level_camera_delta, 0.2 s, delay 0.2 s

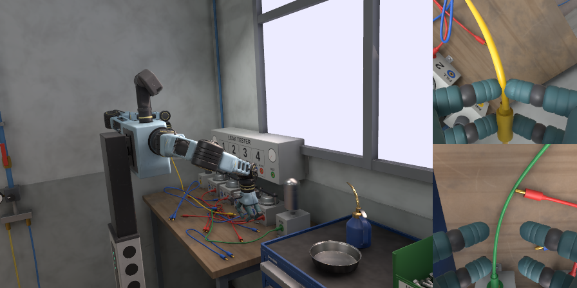R 97 571 1324, -1 100 0, -43 0 90, 23, tips 19 -20 109, 19 20 109, -19 20 109, -19 -20 109. L -309 373 1999, 7 100 -4, -97 8 23, 0, tips 19 7 107, 19 -10 107, -19 -11 107, -19 12 107. Base. Camera 674, -1 17 99, 100 7 0

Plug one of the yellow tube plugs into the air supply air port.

R500500500500500500501t500500500i500501500m500501500r500500500 L476425560497535495500t500485486i500523476m500523475r500477475 B500500500
